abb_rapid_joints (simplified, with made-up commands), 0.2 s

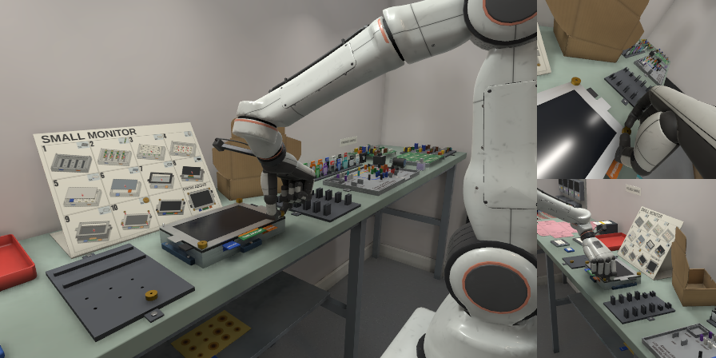R joints -12 -2 120 -66 81 85, 515 -52 40, 2 -4 -100, 22 -97 4, 4, tips 25 48 154, 25 83 157, 9 64 89, -14 61 80, -31 59 72. Torso joints 355. Base. Camera 11 531 339, 66 -70 -25, -73 -68 -2
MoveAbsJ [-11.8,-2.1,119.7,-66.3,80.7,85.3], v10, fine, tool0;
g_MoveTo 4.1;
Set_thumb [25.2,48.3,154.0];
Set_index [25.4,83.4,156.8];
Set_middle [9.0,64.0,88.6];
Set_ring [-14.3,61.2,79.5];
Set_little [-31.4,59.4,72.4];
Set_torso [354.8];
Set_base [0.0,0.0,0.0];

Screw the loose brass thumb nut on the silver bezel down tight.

MoveAbsJ [-11.6,8.0,108.2,-67.0,101.2,93.5], v300, fine, tool0;
g_MoveTo 0.0;
Set_thumb [25.3,51.8,152.2];
Set_index [26.7,77.8,154.0];
Set_middle [9.0,63.4,88.9];
Set_ring [-14.5,61.7,79.3];
Set_little [-30.5,58.8,72.6];
